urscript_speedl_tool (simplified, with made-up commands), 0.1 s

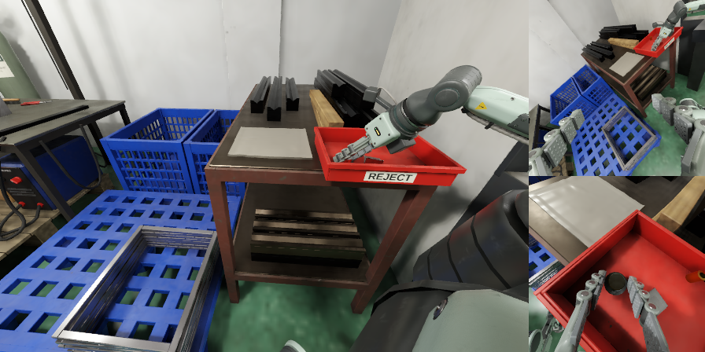R 216 251 464, -27 78 57, 90 0 43, 42. L -312 -51 128, 35 52 77, 79 27 -55, 116. Camera 280, 0 56 83, 100 0 0

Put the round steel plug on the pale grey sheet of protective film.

right: speedl(in_tool([0.067, -0.004, -0.142, 0.00, 0.00, 0.00]), a=5)
right: rq_move(184)
left: speedl(in_tool([0.000, 0.000, 0.000, 0.00, 0.00, 0.00]), a=5)
left: rq_move(0)
